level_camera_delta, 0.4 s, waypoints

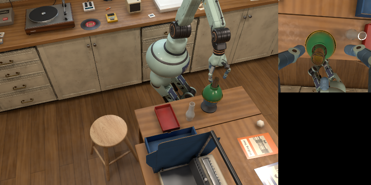R 403 1053 1039, 5 98 -18, -98 8 20, 81, tips 0 -48 147, 42 24 147, -42 24 147. Base. Camera 2130, -2 75 66, 100 3 0

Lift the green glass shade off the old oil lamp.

R514576511518495505485t500508500i493496500m507497500 B500500500
